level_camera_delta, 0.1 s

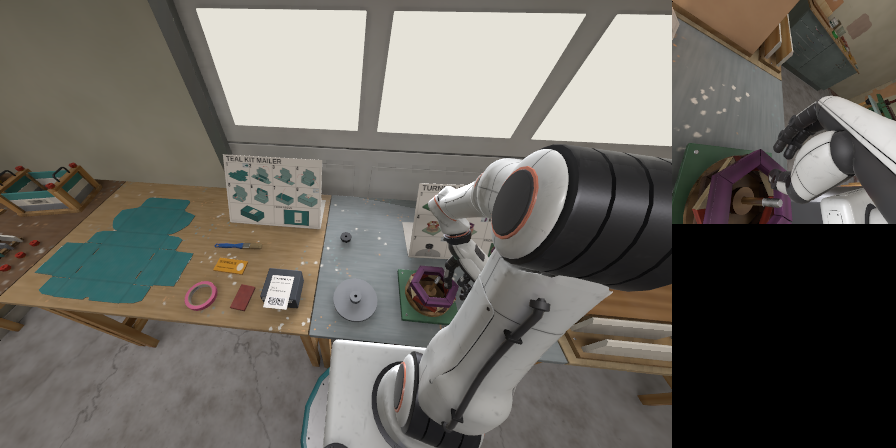R 377 670 313, -14 97 -18, 82 1 -57, 27, tips 22 43 176, 34 91 177, 9 91 177, -14 61 80, -31 59 72. Base. Camera 799, 0 76 65, 100 0 0

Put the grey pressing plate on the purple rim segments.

R496464500500500500504t500497500i500502500m500501500r500497509l501497505 B500500500
